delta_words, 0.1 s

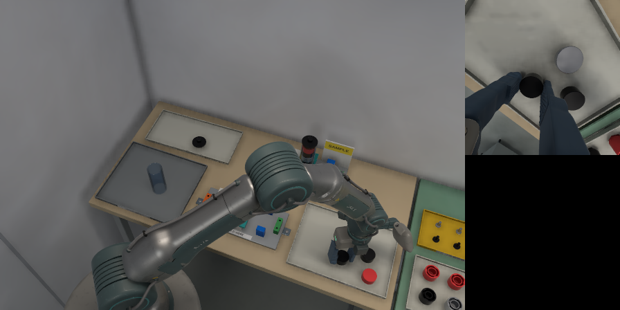R 314 1239 572, -1 100 0, 99 1 13, 38. Base. Camera 1261, -2 79 61, 100 2 0

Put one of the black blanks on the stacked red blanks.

R up 1 away 1 close 10 B500500500
